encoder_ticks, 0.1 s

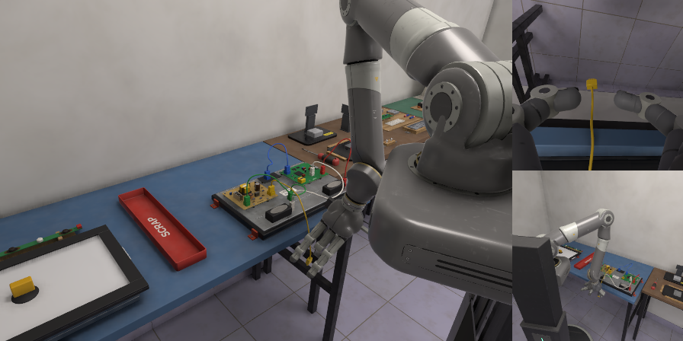R joints 52 66 -5 132 -22 -38 -85, 281 -248 772, 27 -2 -96, 33 94 7, 36, tips 0 -31 158, 30 125 156, 0 29 160, -30 125 156. Torso joints 917. Base. Camera 145 576 1447, 36 -81 -46, -91 -42 3
2642,2801,1988,3553,1796,1616,1076,36,0,-31,158,30,125,156,0,29,160,-30,125,156,917,0,0,2048

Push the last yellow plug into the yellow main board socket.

2642,2836,1984,3531,1811,1569,1066,36,0,-30,158,30,125,156,0,29,159,-30,125,157,916,0,0,2048
